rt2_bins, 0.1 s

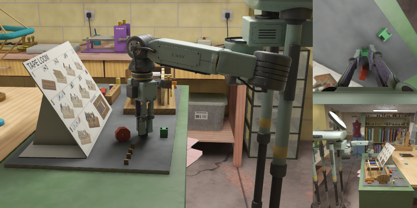R 547 243 904, 0 1 -100, -69 73 1, 19. Base. Camera 400 1306 1306, 9 -95 -29, -100 -10 0

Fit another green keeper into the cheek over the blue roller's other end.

0 128 128 131 128 128 128 233 128 128 128
